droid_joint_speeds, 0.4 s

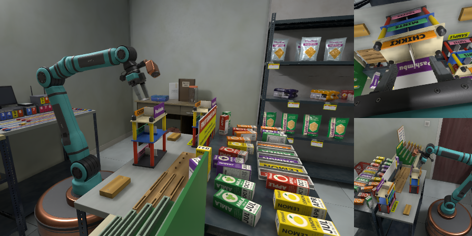R joints -36 -24 105 2 75 -5, 406 255 330, 30 25 -92, -64 77 0, 71. Base. Camera 1304 -169 458, -79 56 -24, 57 82 1

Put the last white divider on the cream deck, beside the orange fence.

[-0.01, -0.16, 0.09, 0.00, 0.08, 0.01, 0.18, 0.000, 0.000, 0.000]
